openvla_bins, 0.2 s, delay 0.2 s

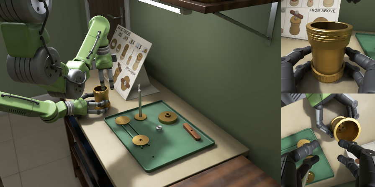R -145 -40 1226, 6 86 51, -16 -50 85, 40, tips 18 -27 147, 18 29 147, -18 28 146, -18 -28 147. L -184 39 1318, 77 -14 63, 63 34 -70, 65, tips 18 41 147, 18 -40 147, -18 -42 147, -18 42 147. Base. Camera 683, -3 -88 -47

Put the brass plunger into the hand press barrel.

154 143 106 128 89 95 41 128 132 126 128 120 126 128 121 126 128 135 126 128 128 128 128 128 128 132 128 128 128 128 128 128 128 128 128 128 128 128 128 128 128
